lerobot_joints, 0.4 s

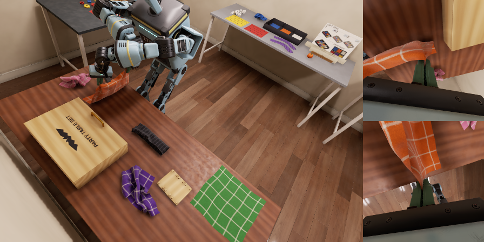R joints 137 -9 -103 87 106 -91 94, 411 76 190, 9 -27 -96, -4 -96 26, 2. L joints 140 17 -122 72 129 -62 102, 616 78 196, 6 -27 -96, 87 -45 18, 2. Torso joints 402. Base. Camera 1080 888 1005, -58 -29 -76, -63 76 19
{"right_j1.pos": 136.8, "right_j2.pos": -9.3, "right_j3.pos": -103.0, "right_j4.pos": 87.0, "right_j5.pos": 106.3, "right_j6.pos": -91.2, "right_j7.pos": 93.6, "right_grip.pos": 2, "left_j1.pos": 139.7, "left_j2.pos": 16.9, "left_j3.pos": -122.3, "left_j4.pos": 71.5, "left_j5.pos": 129.3, "left_j6.pos": -61.9, "left_j7.pos": 102.2, "left_grip.pos": 2, "t1.pos": 401.6, "forward.pos": 0.0, "left.pos": 0.0, "turn_left.pos": 0.0}

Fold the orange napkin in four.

{"right_j1.pos": 136.8, "right_j2.pos": -7.9, "right_j3.pos": -103.1, "right_j4.pos": 88.7, "right_j5.pos": 106.1, "right_j6.pos": -91.1, "right_j7.pos": 94.0, "right_grip.pos": 4, "left_j1.pos": 139.5, "left_j2.pos": 16.1, "left_j3.pos": -122.0, "left_j4.pos": 71.1, "left_j5.pos": 129.3, "left_j6.pos": -62.0, "left_j7.pos": 102.8, "left_grip.pos": 0, "t1.pos": 401.6, "forward.pos": 0.0, "left.pos": 5.9, "turn_left.pos": 0.0}
